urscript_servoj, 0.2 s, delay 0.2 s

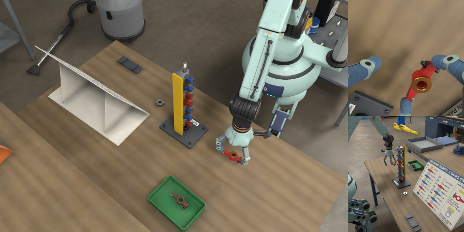R joints -5 25 113 -2 32 11, 424 38 87, 0 0 -100, 100 -8 0, 81, tips 0 -47 147, 43 24 147, -43 24 147. Torso joints 205. Base. Camera 1076 217 1171, -49 -33 -80, -53 85 -2
servoj([-0.0859, 0.4356, 1.9731, -0.0372, 0.5498, 0.1993])
rq_move(110)
set_thumb([0.000, -0.047, 0.147])
set_index([0.043, 0.024, 0.147])
set_middle([-0.043, 0.024, 0.147])
set_torso([0.205])
set_base([0.000, 0.000, 0.0000])

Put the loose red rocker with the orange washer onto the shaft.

servoj([-0.0007, 0.2555, 1.9627, 0.0020, 0.7445, 0.0913])
rq_move(137)
set_index([0.031, 0.021, 0.146])
set_middle([-0.031, 0.021, 0.146])
set_base([0.000, 0.000, 0.0001])
